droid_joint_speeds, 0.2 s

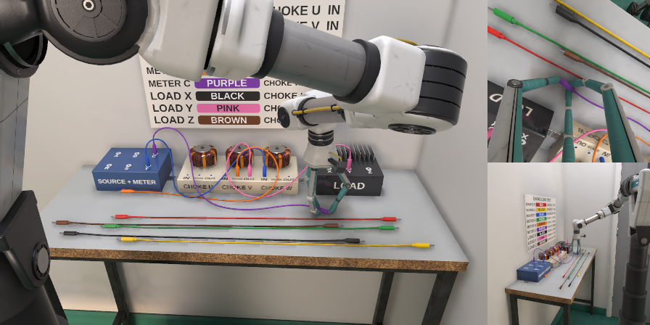R joints -2 73 -25 100 63 -69 -57, 378 -582 13, -1 -6 -100, 24 97 -6, 20, tips 0 -29 199, 9 4 199, -10 5 199. Torso joints 541. Base. Camera -383 -293 616, 86 -10 -50, -14 -99 -3

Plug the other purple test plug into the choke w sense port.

[0.00, 0.00, 0.00, 0.00, 0.00, 0.00, 0.00, 0.90, 0.000, -0.005, 0.009, 0.001, 0.007, 0.001, 0.002, 0.002, 0.005, 0.000, 0.000, 0.000, 0.00]
